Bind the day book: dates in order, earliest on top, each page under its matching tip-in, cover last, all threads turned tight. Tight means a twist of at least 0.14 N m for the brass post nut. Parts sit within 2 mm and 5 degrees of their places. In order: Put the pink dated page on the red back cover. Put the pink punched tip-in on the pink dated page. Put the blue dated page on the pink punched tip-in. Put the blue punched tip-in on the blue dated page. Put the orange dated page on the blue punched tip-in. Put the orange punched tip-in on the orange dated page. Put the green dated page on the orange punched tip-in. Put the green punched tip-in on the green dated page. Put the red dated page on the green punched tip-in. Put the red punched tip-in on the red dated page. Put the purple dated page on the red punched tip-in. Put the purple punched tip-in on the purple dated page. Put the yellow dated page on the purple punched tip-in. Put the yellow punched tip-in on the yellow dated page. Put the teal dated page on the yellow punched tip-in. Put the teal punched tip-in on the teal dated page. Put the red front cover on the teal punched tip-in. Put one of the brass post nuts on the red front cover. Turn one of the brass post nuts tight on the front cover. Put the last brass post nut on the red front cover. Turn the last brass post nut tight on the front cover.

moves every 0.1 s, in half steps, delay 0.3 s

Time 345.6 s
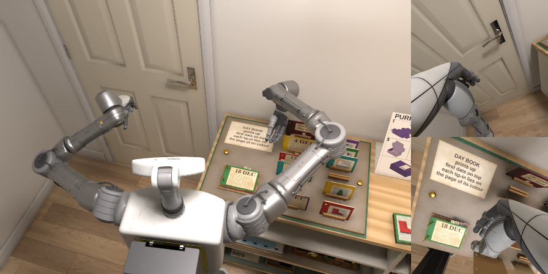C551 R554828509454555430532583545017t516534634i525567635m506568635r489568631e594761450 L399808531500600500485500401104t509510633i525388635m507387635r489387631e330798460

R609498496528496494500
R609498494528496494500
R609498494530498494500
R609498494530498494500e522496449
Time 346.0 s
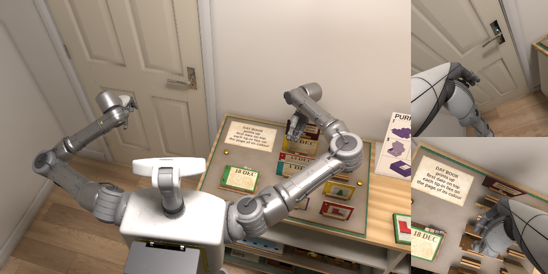C551 R577827509459570442533571563017t516534634i525567635m506568635r489568631e604759436 L400808531500600500485500401104t509510633i525388635m507387635r489387631e330798460

R607498495531496495500
R607498495531496495500
R609498494530496494500
R609498494528496494500
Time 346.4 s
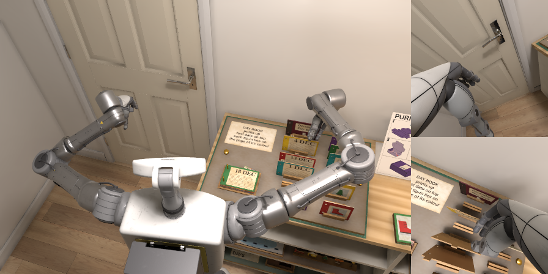C551 R600828510463583457534555577017t516534634i525567635m506568635r489568631e610759424 L400808531500600500485500401104t509510633i525388635m507387635r489387631e330798460

R606498493530496494500
R606500493530498494500
R601510487533498495500
R589524479534496494500e509512470
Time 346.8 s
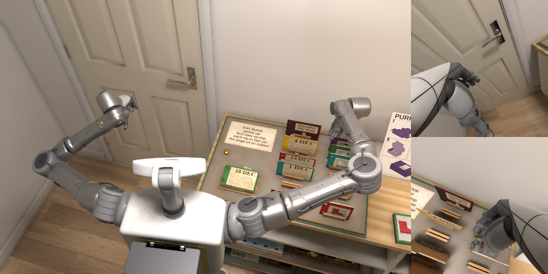C551 R623828510467591474532536587017t516534634i525567635m506568635r489568631e613760415 L400808531500600500485500401104t509510633i525388635m507387635r489387631e330798460

R572542471534496494500
R550556470532496493500
R528566475524498494500
R510568487
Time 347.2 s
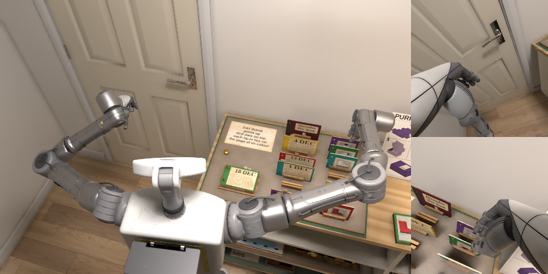C551 R644832508471596495531514594017t516534634i525567635m506568635r489568631e615763408 L400808531500600500485500401104t509510633i525388635m507387635r489387631e330798460

R498560496
R496546500
R496526500
R497510497
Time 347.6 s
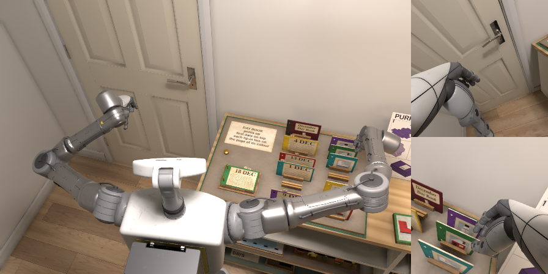C551 R650844504474596508529500596017t516534634i525567635m506568635r489568631e617768403 L400808531500600500485500401104t509510633i525388635m507387635r489387631e330798460

hold
hold
hold
hold
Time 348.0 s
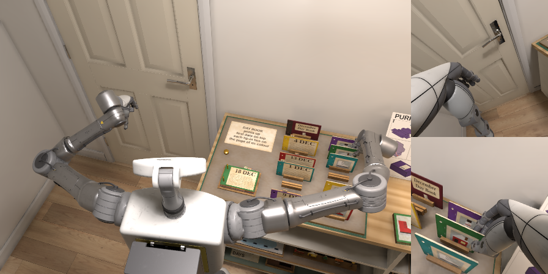C551 R649851505474596508529500596017t516534634i525567635m506568635r489568631e617771404 L400808531500600500485500401104t509510633i525388635m507387635r489387631e330798460

hold
R496496500
hold
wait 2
Rt501504500i500496500m500496500r500496500
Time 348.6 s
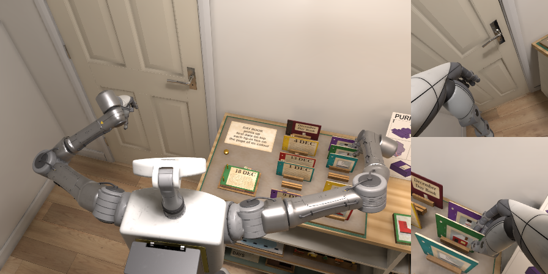C551 R649851505474596508530500596017t516534634i525567635m506568635r489568631e617771404 L400808531500600500485500401104t509510633i525388635m507387635r489387631e330798460

Rt501505500i500495500m500495500r500495500
Rt501505500i500495500m500495500r500495500
Rt501504500i500494500m500495500r500495500
Rt501504500i500495500m500495500r500495500
Rt501504500i500494500m500495500r500495500
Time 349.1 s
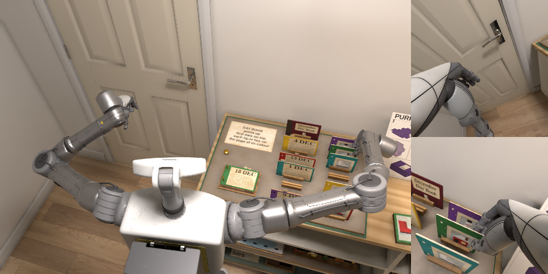C551 R649851505474596508530500596009t516538634i525563636m506564635r489564631e617771404 L400808531500600500485500401104t509510633i525388635m507387635r489387631e330798460

Rt501504500m500495500r500495500
Rt500504499i499497499m500499499r500495500
Rt501513495i498493497m500498498r500495500
Rt502521491i497489495m500495497
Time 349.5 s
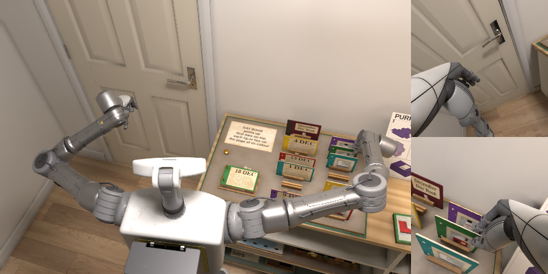C551 R649851505474596508530500596000t517541635i526558636m506558636r489558632e617771404 L400808531500600500485500401104t509510633i525388635m507387635r489387631e330798460

Rt502522490i497488494m500494496
Rt502521491i497486494m499493497
Rt502520492r500499500
Rt502520492
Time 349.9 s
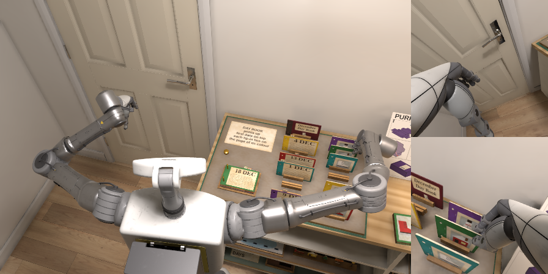C551 R649851505474596508530500596000t517544634i525557636m507558635r489552632e617771404 L400808531500600500485500401104t509510633i525388635m507387635r489387631e330798460

Rt502520492m500493497
Rr500505500
hold
hold
Rr500503500
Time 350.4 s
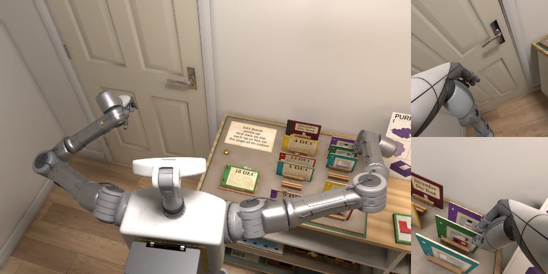C551 R649851505474596508530500596000t517544634i525557636m506558635r489551632e617771404 L400808531500600500485500401104t509510633i525388635m507387635r489387631e330798460

Rr500502499
Rr500501499
hold
hold
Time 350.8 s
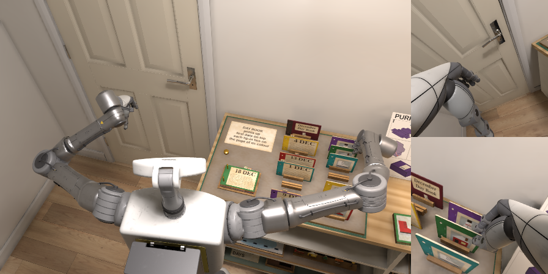C551 R649851505474596508530500596000t517544634i525557636m506558635r489557632e617771404 L400808531500600500485500401104t509510633i525388635m507387635r489387631e330798460

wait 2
R497482497
R496462500
R493430505492500501500
R489408514480502504500
R484392522470502506500e485468557
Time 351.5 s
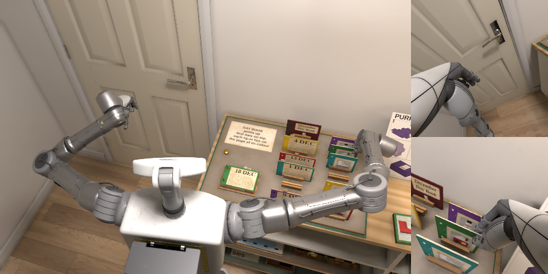C551 R649849505474596508530500595000t517544634i525557636m506558635r489558631e617770404 L400808531500600500485500401104t509510633i525388635m507387635r489387631e330798460

R479392527465502509500
R472392530462504508500
R460406524460504509500
R434432513462504508500
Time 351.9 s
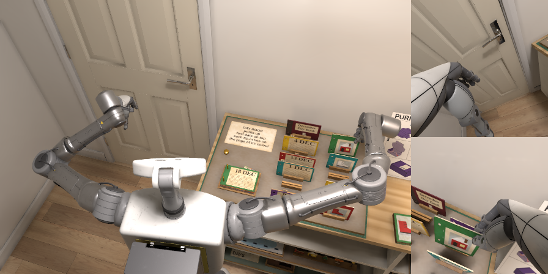C551 R647831508470595494530516594000t517544634i525557636m506558635r489558631e616765408 L400808531500600500485500401104t509510633i525388635m507387635r489387631e330798460

R408462503464502507500
R390486493466502506500e485480531
R384502489468502507500
R382510488470502506500
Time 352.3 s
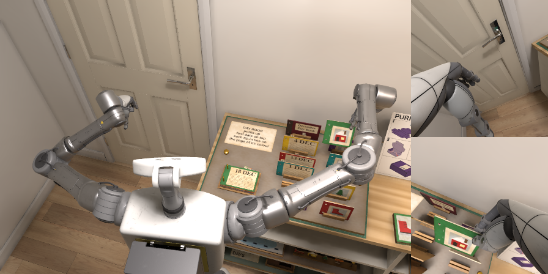C551 R637814511464589470532541585000t517544634i525557636m506558635r489558631e610760423 L400808531500600500485500401104t509510633i525388635m507387635r489387631e330798460

R382512488470502506500
R382512488470502506500
R382512488471502508500e482500538
R382512488471502508500e478498544
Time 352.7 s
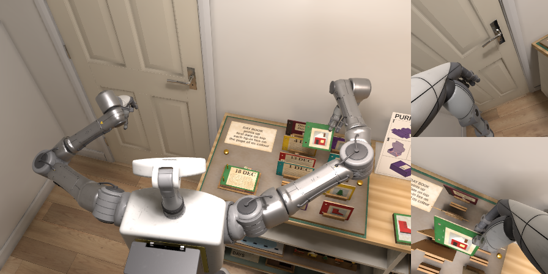C551 R613814508461579452531560573000t517544634i525557636m506558635r489558631e608756426 L400808531500600500485500401104t509510633i525388635m507387635r489387631e330798460

R383510486471502508500
R383512486470502506500
R383512486470502506500
R383512487471502508500
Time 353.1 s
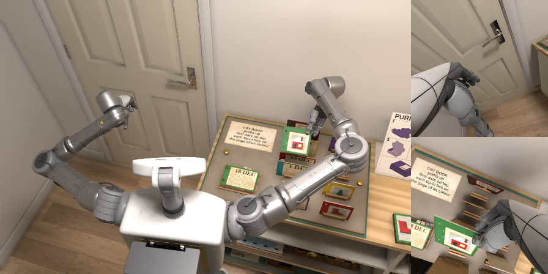C551 R589816505456566438530575559000t517544634i525557636m506558635r489558631e606755431 L400808531500600500485500401104t509510633i525388635m507387635r489387631e330798460

R383512487471504508500e464510557
R383512486471504508500e460510559
R383516486471502508500e457514558
R388528483468502507500
